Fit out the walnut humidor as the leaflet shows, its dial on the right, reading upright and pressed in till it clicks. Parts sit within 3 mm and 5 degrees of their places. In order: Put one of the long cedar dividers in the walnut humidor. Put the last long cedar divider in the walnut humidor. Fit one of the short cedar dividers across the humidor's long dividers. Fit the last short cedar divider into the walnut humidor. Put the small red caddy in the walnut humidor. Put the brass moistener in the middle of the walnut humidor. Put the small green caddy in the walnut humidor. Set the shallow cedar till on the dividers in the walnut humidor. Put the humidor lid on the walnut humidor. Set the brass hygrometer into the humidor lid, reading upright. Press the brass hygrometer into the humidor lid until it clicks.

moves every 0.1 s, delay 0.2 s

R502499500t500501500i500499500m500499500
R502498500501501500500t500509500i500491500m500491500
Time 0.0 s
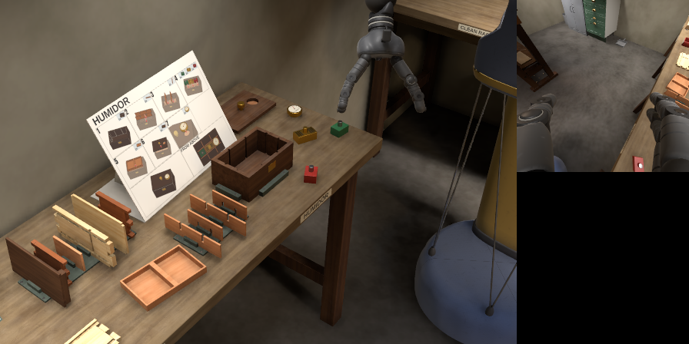C538 R571712585498567426400502505152t500408677i515590678m485590678e528680742

R502498500503501500500t500512500i500488500m500488500
R502498499507503500500t500511499i500489499m500489499
R502498498511505500500t500508499i500490499m500490499e498476473
R503497497515507501500t500506500i500489500m500489500
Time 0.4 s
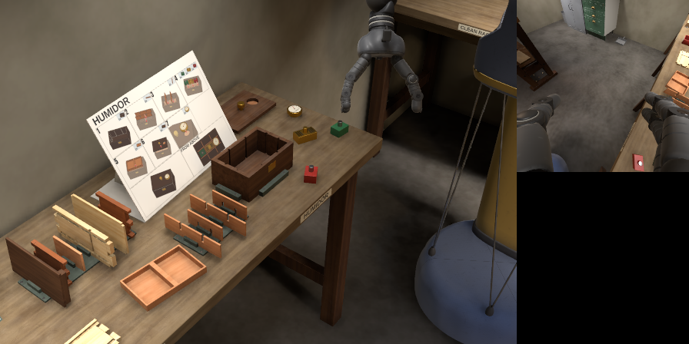C538 R571712585497569428400502507139t500418677i515580679m485580679e528679740

R503496498519510501500t500506500i500488500m500488500
R503496498520510502500t500506500i500488500m500488500e506454444
R502497498517509502500t500507500i500488500m500488500e511446456
R502497499515508502500t500508500i500488500m500488500e514442467
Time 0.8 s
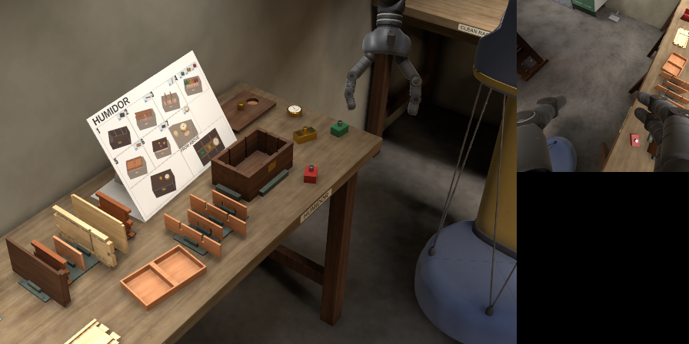C538 R572712585490583445402500518116t500427677i515566678m485566678e528667723

R502496500513508502500t500509500i500488500m500488500e516445472
R502497500511507503500t500509500i500488500m500488500e516453476
R502498499508505502500t500509500i500488500m500488500e513466483
R501498499505503501500t500509500i500488500m500488500
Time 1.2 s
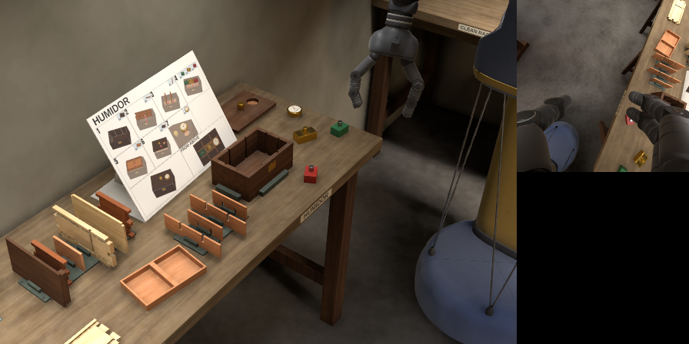C538 R572712585483592464404493528092t500437677i515551678m485551678e533643708

Rt500510500i500488500m500488500
R501499501501500501500t500510500i500488500m500488500e501498499
Rt500512500i500488500m500488500
Rt500512500i500488500m500488500
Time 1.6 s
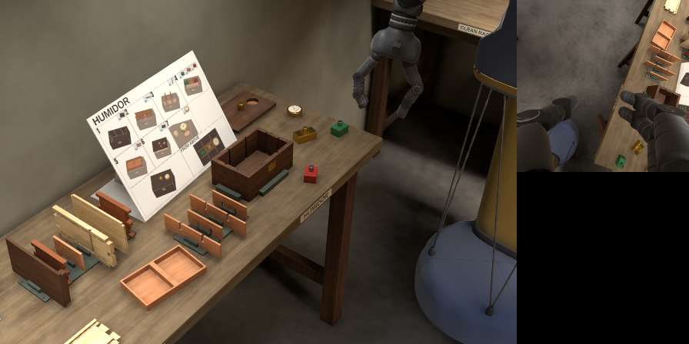C538 R571712585480594471406490531066t500448677i515537678m485537678e537634703

Rt500512500i500488500m500488500
Rt500512500i500495500m500495500
R503498500t500512500i500495500m500495500
R504498500t500513500i500496500m500496500
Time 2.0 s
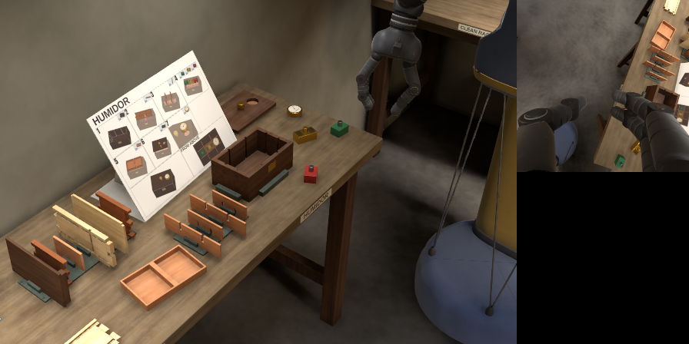C538 R572712585480594471406489531038t500463677i515523678m485523678e537633702

Rt500505500i500499500m500499500
Rt500508497i500491498m500491498
Rt500503500i500499500m500499500
Rt500507498i500495498m500495498
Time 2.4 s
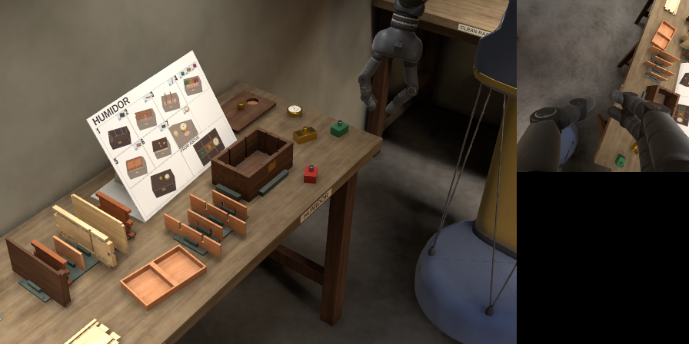C538 R572712585480594471406489531022t500475677i515520678m485520678e537632702

Rt500499501i500503501m500503501
R502498500t500504499i500497499m500497499 B502503497
Rt500512496i500491497m500491497 B504507493
Rt500500501i500501500m500501500 B506512489
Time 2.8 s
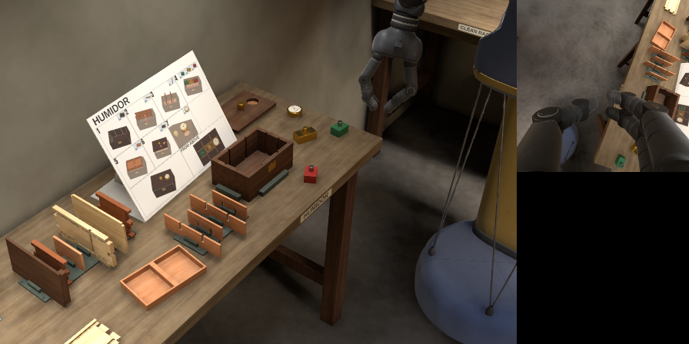C538 R572712585480594471406489531014t500480676i515516677m485516677e537632702

Ri500505502m500505502 B508516486
B511520482
B513523478
B515527474
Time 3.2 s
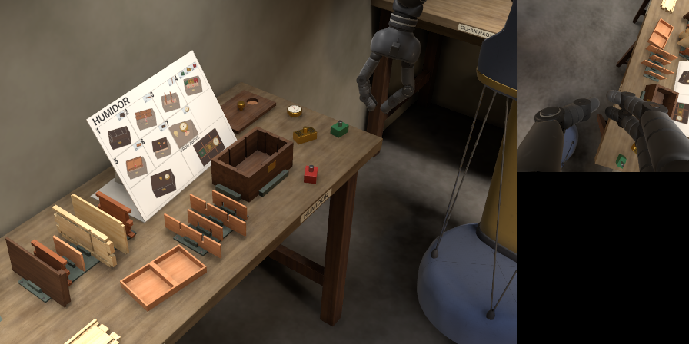C538 R570712584479594472407489534013t500481676i515516678m485516678e539632702

B517531471
B519535468
B521538465
B523541461
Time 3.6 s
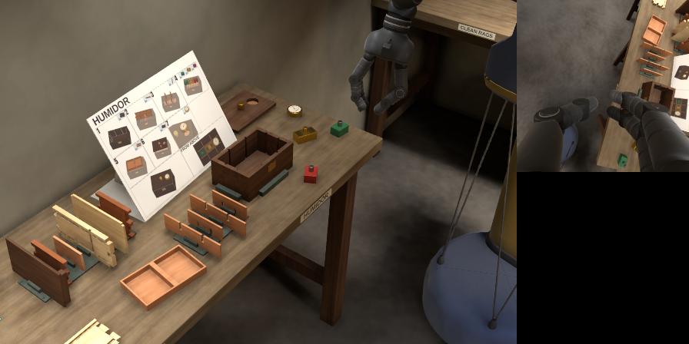C538 R566712583477594473410489542016t500480677i515518678m485518678e544632703

B526544458
B528547455
B529550453
B530553450
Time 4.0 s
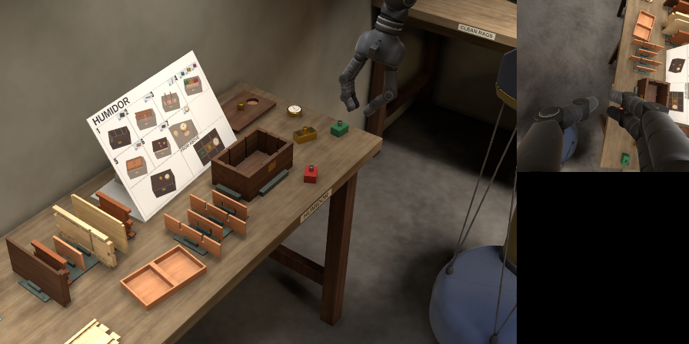C538 R559712583474594476415489552016t500480677i515518678m485518678e551632704

B532555447
B534557445
B535560444
B536562442
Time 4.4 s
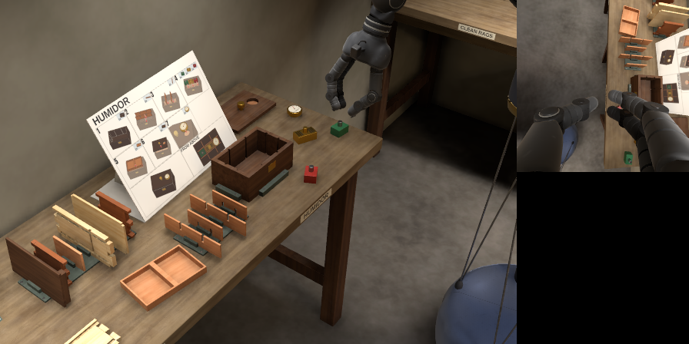C538 R550712583470594481424489564016t500480677i515518678m485518678e560632704

B537563440
B538564439
B539565438
B539566437
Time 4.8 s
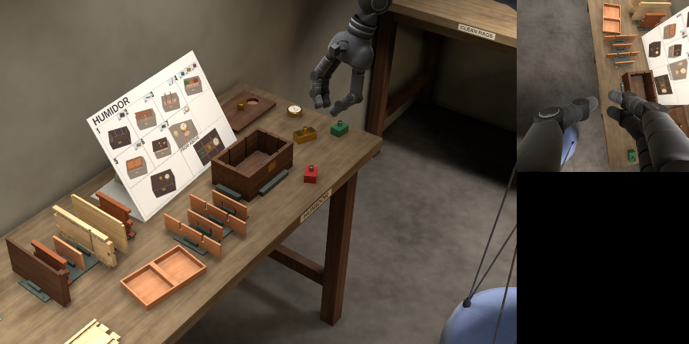C538 R540712584468594486436489576016t500480677i515518678m485518678e570632703

B540567436
B540567436
B541567435
B540568435
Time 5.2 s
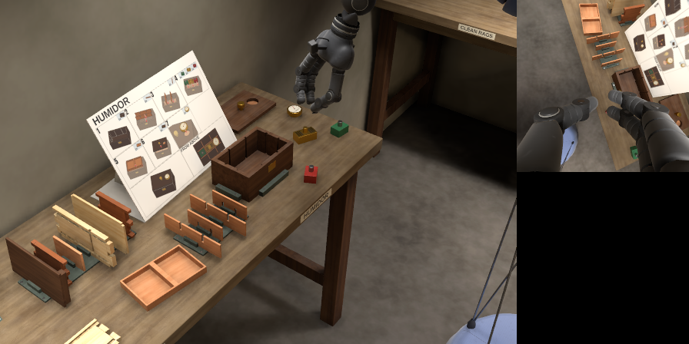C538 R530712588465594492451489586016t500480677i515518678m485518678e581633699

B540568436
B540567437
B540566437
B539565438
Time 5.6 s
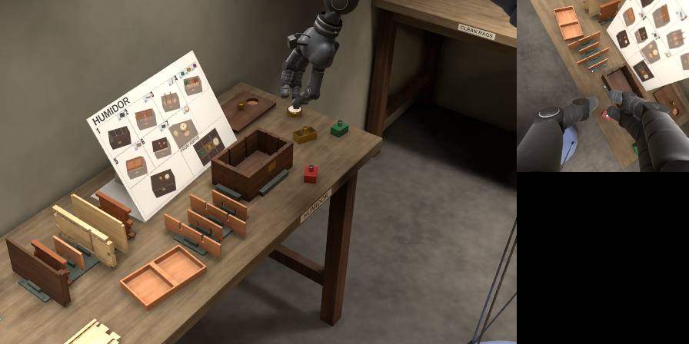C538 R520712593465594499468489594016t500480677i515518678m485518678e592633693

B537563440
B537562441
B536560442
B535559444
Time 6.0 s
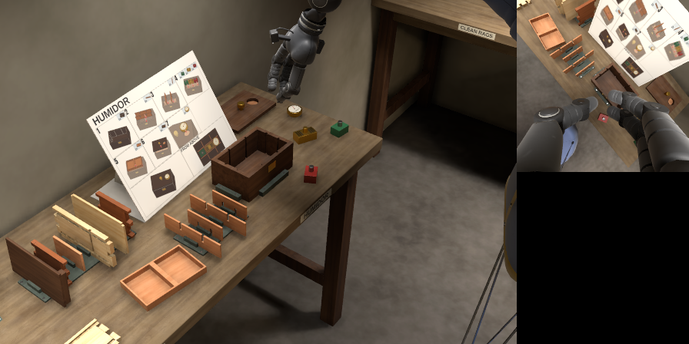C538 R512712600465594505485489598016t500480677i515518678m485518678e600633686

B533557446
B531554448
B530551451
B529549454
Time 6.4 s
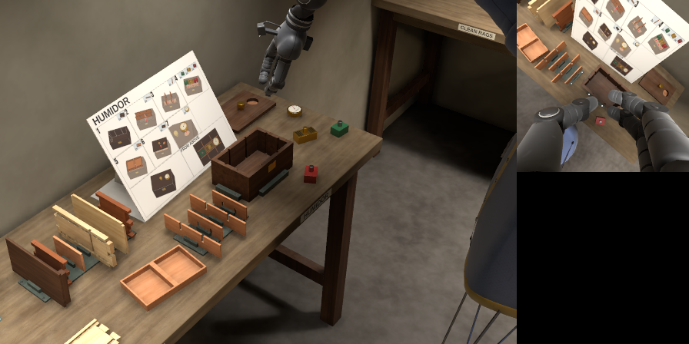C538 R506712608466594511501489599016t500480677i515518678m485518678e607632678

B527547456
B524543459
B522540463
B521537466
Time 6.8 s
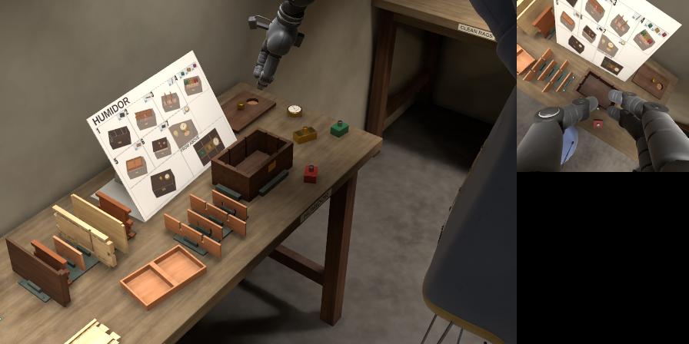C538 R502712615468594515514489598016t500480677i515518678m485518678e611632670

B519533468
B517529472
B514526476
B512522480
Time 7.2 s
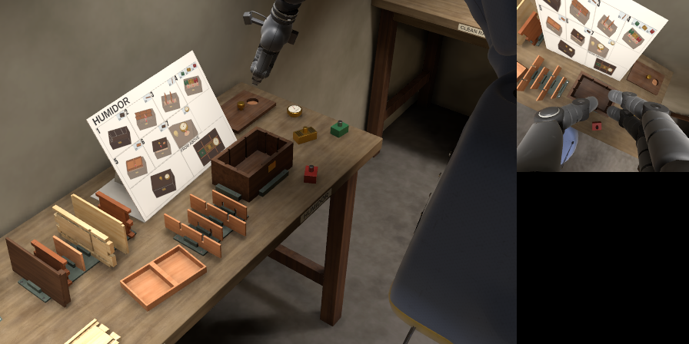C538 R500712620470594518524489596016t500480677i515518678m485518678e614632664

B510518483
B508514487
B505510491
B503505495
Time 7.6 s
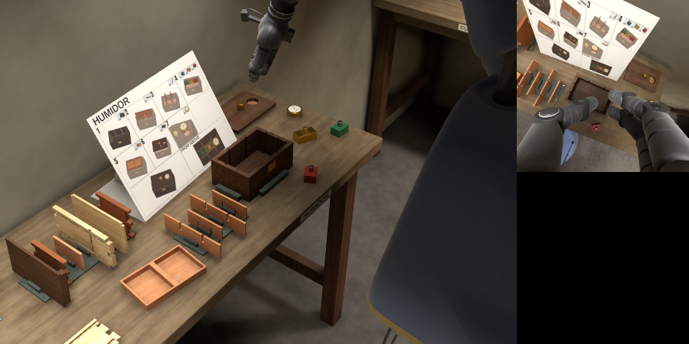C538 R499712623471594520529489595016t500480677i515518678m485518678e615632661

hold
hold
hold
hold
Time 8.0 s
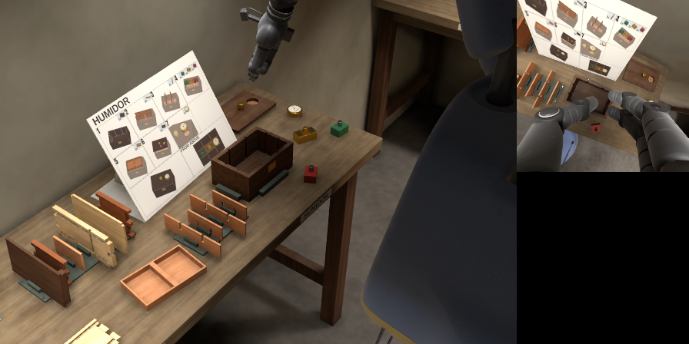C538 R498712624471594520531489595016t500480677i515518678m485518678e616632659

R497502494500501500500e500499500
R496506490499502501500e499495498
R494512483498503501500e495487494
R491517476497503501500e489479489
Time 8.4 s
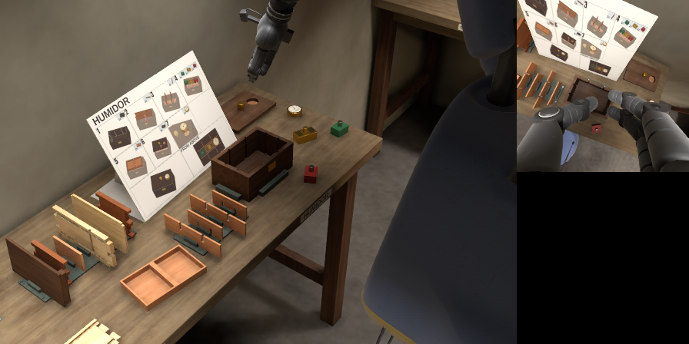C538 R498713623471594520531490594016t500480677i515518678m485518678e615632659

R486524467497505501500e480472484
R483530461496507501500e471473481
R481535456495508501500e461489484
R480537454494508500500e455508490
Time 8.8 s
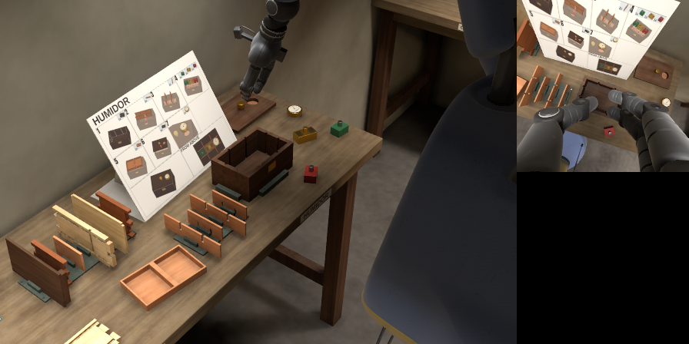C538 R493722613471594518538494592016t500480677i515518678m485518678e609622654

R479538453493508498500e448518490
R479538453493508495500e443521486
R478537452494509490500e436520479
R478535453494509486500e432519471
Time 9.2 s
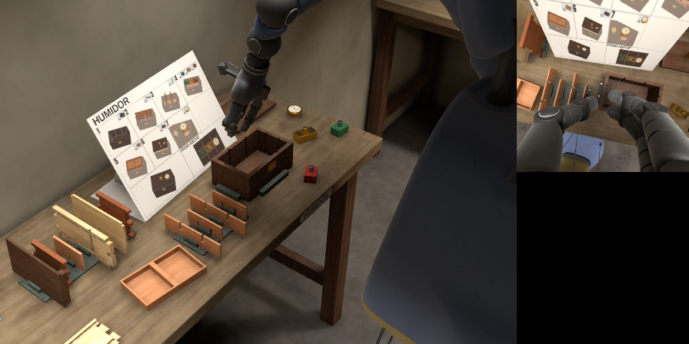C538 R485738594475596513548500587016t500480677i515518678m485518678e589621647

R480533459495508484500e436506462
R484531467496507484500e445505463
R491527480497504489500e463513477
R497525491498502495500
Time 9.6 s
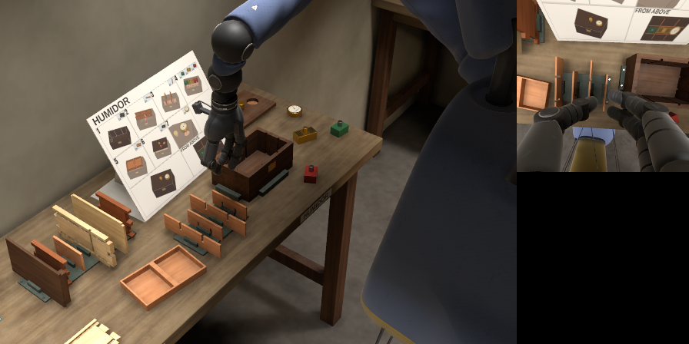C538 R477753576497600508559496581016t500480677i515518678m485518678e561627634

R501519498
R501512499
R500507498
R499505497
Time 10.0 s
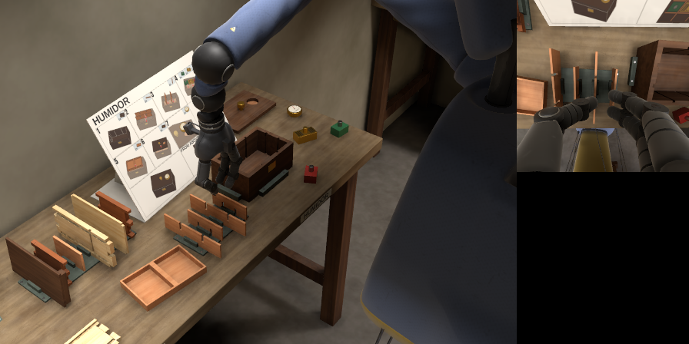C538 R475763573505600505561493579016t500480677i515518678m485518678e550632628

R499502498
hold
hold
hold
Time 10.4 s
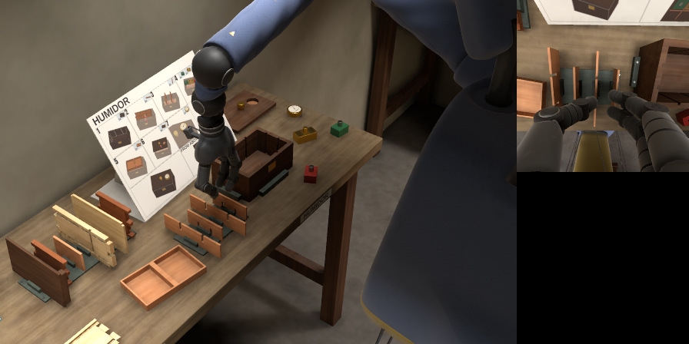C538 R475765572504600505561493579016t500480677i515518678m485518678e549634628

hold
hold
R499503497
R498508496
R497517493
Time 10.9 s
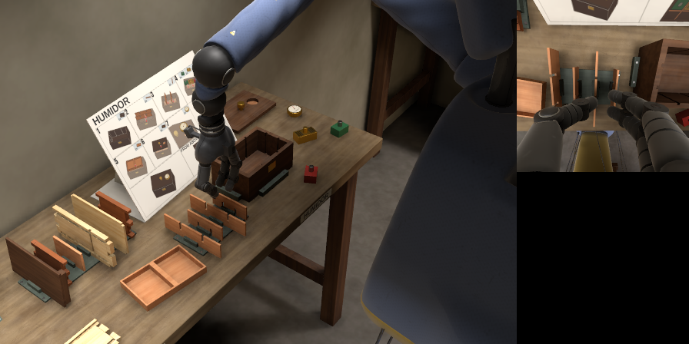C538 R475765572504600505561493579016t500480677i515518678m485518678e549634628

R496523492
R497526493
R499523496
R500516498
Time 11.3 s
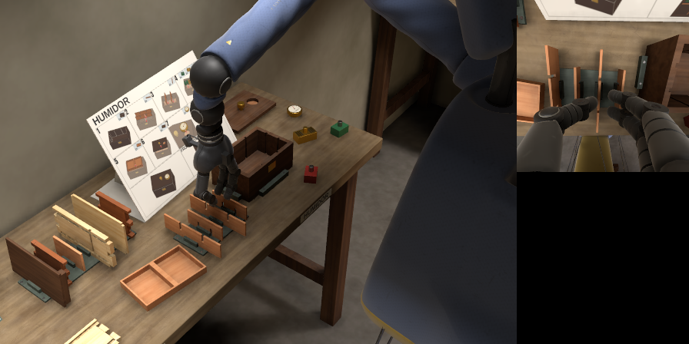C538 R474772570504600505560493579016t500480677i515518678m485518678e546639627

R501509498
R500503498
hold
R500499499
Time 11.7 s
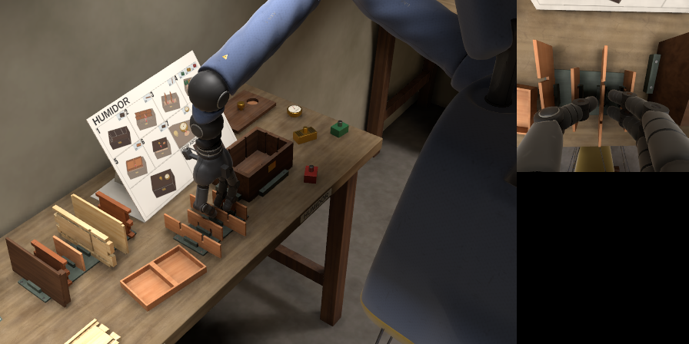C538 R474780570504600505561493579016t500480677i515518678m485518678e544644627

hold
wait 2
Rt500505500i500495500m500494500
hold
Rt500505500i500494500m500494500
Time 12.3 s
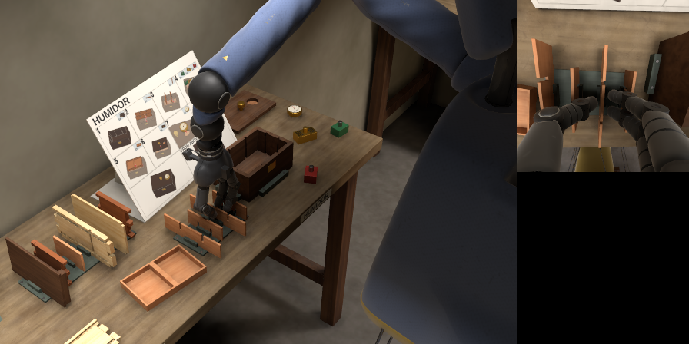C538 R474780570504600505561493579016t500480677i515518678m485518678e543644627

Rt500505500i500494500m500494500
Rt500505500i500494500m500494500
Rt500501500i500498500m500498500
Rt500513494i500490495m500490495
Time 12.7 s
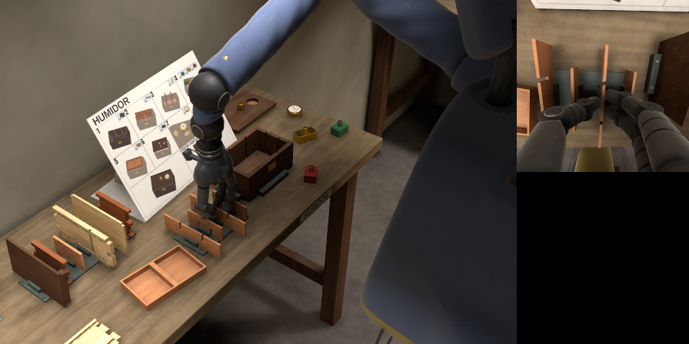C538 R474780570504600505561493579003t500486677i515511679m485511679e543644627

Rt500526485i500480489m500480489
Rt500535477i500473484m500472484
Rt500534478m500473485
R500497499t500534479i500473486
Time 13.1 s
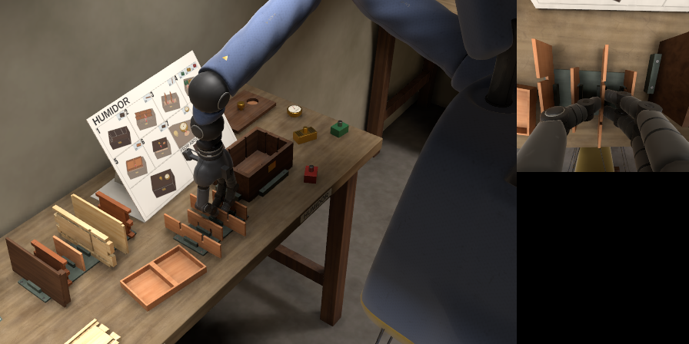C538 R474780570504600505561493579000t500488676i515509678m485509678e543644627

R500492499
R500483498m500472485e502488497
R500472498
R501460500501502501500
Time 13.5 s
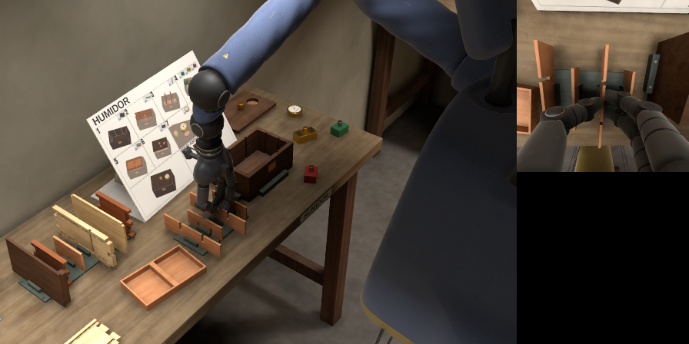C538 R474778570504600505561493579000t500489675i515509677m485509678e544644627

R504450504501506504500
R509452512501513510500
R515464521502522518500
R519478528501529522500
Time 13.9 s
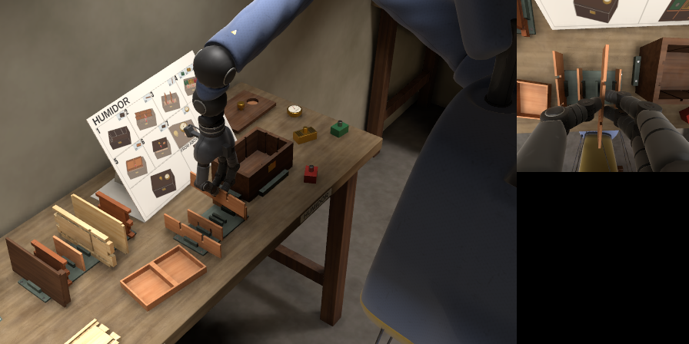C538 R474761571500600506565495575000t500489675i515509677m485509678e549633628

R521485531498533521500e558504539
R521490533495534518500e555508535
R521493534494535514500e550510530
R522497536492536508500e544512525
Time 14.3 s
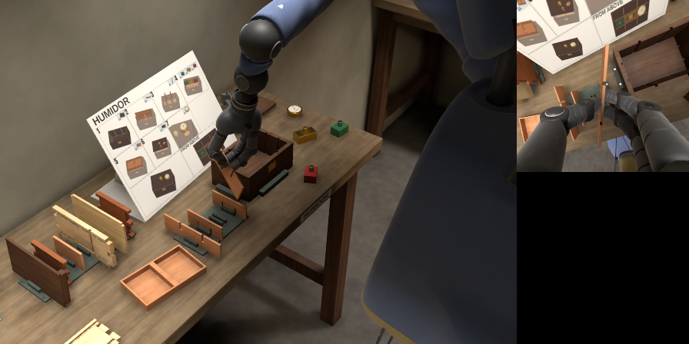C538 R482752584475596511589519542000t500489675i515509677m485509678e572630643

R522499538490537502500e538512520
R521500538488536495500e530510515
R519501536486533489500e521510511
R516502531487529485500e508500503
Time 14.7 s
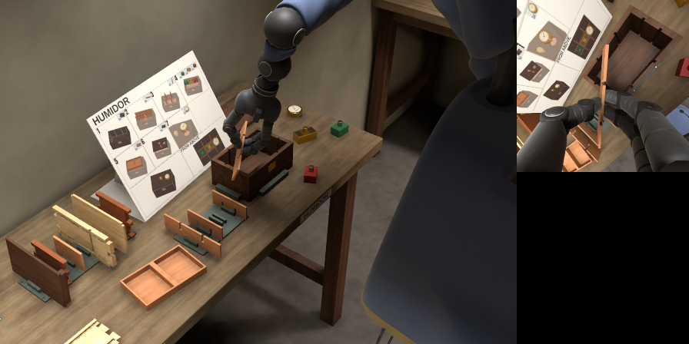C538 R491751600472595513595529489000t500489675i515509677m485509678e590633653

R512502526488524483500e497489495
R509503520491519484500e490492494
R507506514494514487500e488503497
R505509509496509492500e491509500
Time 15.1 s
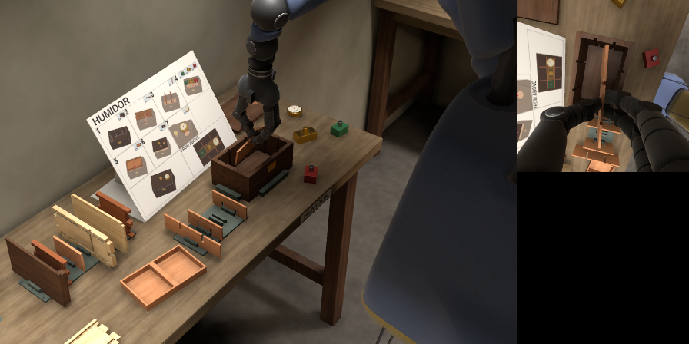C538 R498752613496600501586504449000t500489675i515509677m485509678e595633655

R502510504499504496500
R501509500
R500506498
R500503498
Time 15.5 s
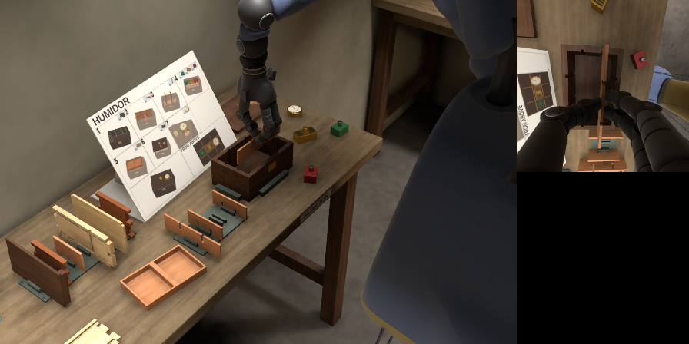C538 R500757616506600496579493440000t500489675i515509677m485509678e592634654

hold
hold
hold
hold
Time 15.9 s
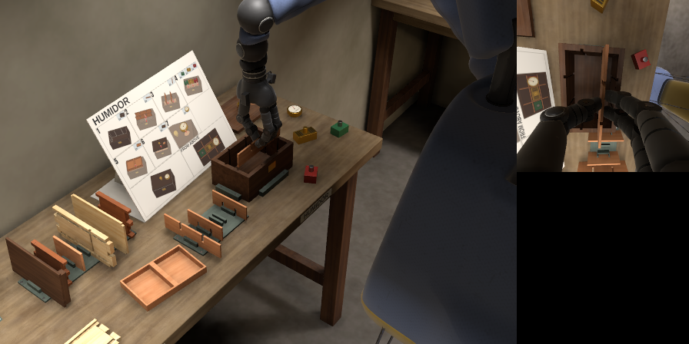C538 R500758616506600496580493440000t500489675i515509677m485509678e591636654

hold
R499500498499500499500
R498501498498500498500
R498503499
R499504499
R500504498
R501504498
